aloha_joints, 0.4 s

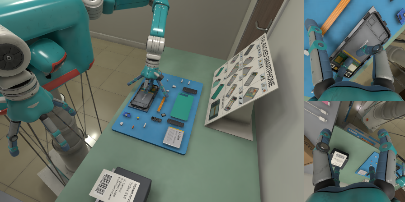R joints 87 54 -62 121 102 -96 -3, 355 -150 224, 0 0 -100, 0 100 0, 126, tips 0 -73 123, 72 0 123, 0 72 123, -72 0 123. L joints 59 85 -81 130 -99 49 -17, 338 290 32, 8 -29 -95, 25 -92 31, 15, tips 0 15 111, 92 0 112, 0 -14 111, -96 0 108. Torso joints 469. Camera 692 -221 592, -38 60 -70, 81 59 6
[1.028, 1.484, -1.421, 2.265, -1.729, 0.857, -0.293, 0.12, 0.000, 0.015, 0.111, 0.092, 0.000, 0.112, 0.000, -0.014, 0.111, -0.096, 0.000, 0.108, 1.522, 0.934, -1.082, 2.115, 1.786, -1.681, -0.050, 1.00, 0.000, -0.073, 0.123, 0.072, 0.000, 0.123, 0.000, 0.072, 0.123, -0.072, 0.000, 0.123, 0.469]

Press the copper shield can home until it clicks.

[1.010, 1.468, -1.429, 2.248, -1.748, 0.844, -0.293, 0.12, 0.000, 0.014, 0.111, 0.096, 0.000, 0.108, 0.000, -0.015, 0.112, -0.096, 0.000, 0.109, 1.522, 0.932, -1.083, 2.110, 1.785, -1.682, -0.053, 1.00, 0.000, -0.073, 0.123, 0.072, 0.000, 0.123, 0.000, 0.072, 0.123, -0.072, 0.000, 0.123, 0.469]
